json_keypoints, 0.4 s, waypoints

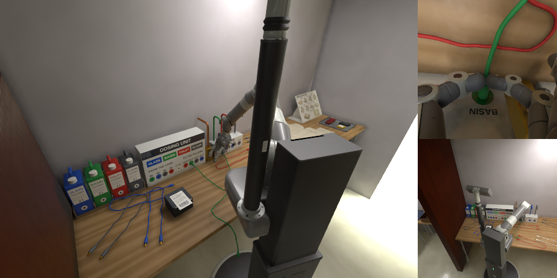R 699 4 52, 9 13 -99, -46 88 7, 0, tips 0 -15 160, 30 95 177, 0 8 162, -30 95 176. Base. Camera -442 389 841, 85 -21 -48, -25 -97 -1
{"arm": {"points": [688.4, -11.9, 170.3, 704.0, -5.0, 51.1, 694.7, 12.7, 52.6], "thumb": [0.0, -14.9, 160.3], "index": [30.3, 94.9, 176.5], "middle": [0.0, 8.0, 162.3], "ring": [-30.3, 94.5, 176.4]}, "base": [0.0, 0.0, 0.000]}

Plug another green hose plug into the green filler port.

{"arm": {"points": [693.6, -6.6, 174.8, 712.3, 1.4, 56.1, 702.7, 18.9, 57.5], "thumb": [0.0, 5.4, 145.7], "index": [30.3, 94.8, 176.6], "middle": [0.0, -21.0, 139.2], "ring": [-30.3, 94.2, 176.5]}}
